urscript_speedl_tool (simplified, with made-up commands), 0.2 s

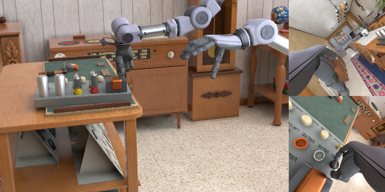R -104 493 1780, 12 94 -32, -12 33 93, 20, tips 15 22 124, 23 71 125, 5 44 74, -11 40 66, -27 38 59. L 160 323 1291, -57 80 -17, 79 59 13, 96, tips 15 12 123, 26 -105 124, 5 -106 125, -16 -106 122, -40 -102 103. Base. Camera 573, -1 31 95, 100 2 0

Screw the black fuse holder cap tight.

right: speedl(in_tool([0.003, 0.008, 0.000, -0.13, -0.66, -1.82]), a=5)
right: rq_move(202)
right: set_thumb([0.000, 0.000, 0.000])
right: set_index([0.000, 0.000, 0.000])
right: set_middle([0.000, 0.000, 0.000])
right: set_ring([0.000, 0.000, 0.000])
right: set_little([0.000, 0.000, 0.000])
left: speedl(in_tool([0.000, 0.000, 0.000, 0.00, 0.00, 0.00]), a=5)
left: rq_move(0)
left: set_thumb([0.000, 0.000, 0.000])
left: set_index([0.000, 0.000, 0.000])
left: set_middle([0.000, 0.000, 0.000])
left: set_ring([0.000, 0.000, 0.000])
left: set_little([0.000, 0.000, 0.000])
set_base([0.000, 0.000, 0.00])
